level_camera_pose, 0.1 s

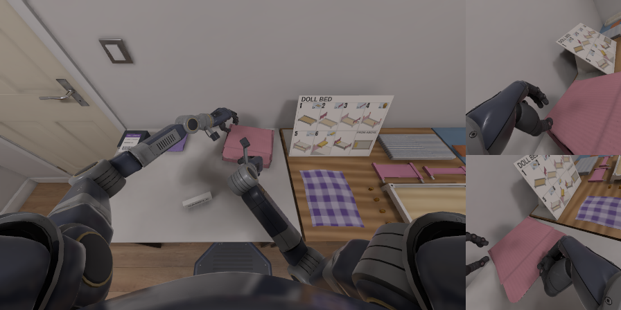R 48 570 365, -40 66 63, 92 28 29, 0, tips 21 44 80, 18 46 124, 6 44 74, -10 40 66, -22 39 60. L -4 546 529, 38 88 28, -62 46 -63, 28, tips 15 -24 124, 23 -67 125, 6 -68 125, -10 -40 66, -22 -39 60. Base. Head 0 56. Camera 1487, 0 83 56, 100 0 0
R512643341460566563592528529000t500500500i500500500m500500500r500500500l500500500 L499637382538588528438546437028t500500500i500500500m500500500r500500500l500500500 B500500500 E500500

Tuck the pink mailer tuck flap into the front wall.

R512645341i499503501m500499500r500501500 L503637387533590529440543433020t500497500i500505500m500505500
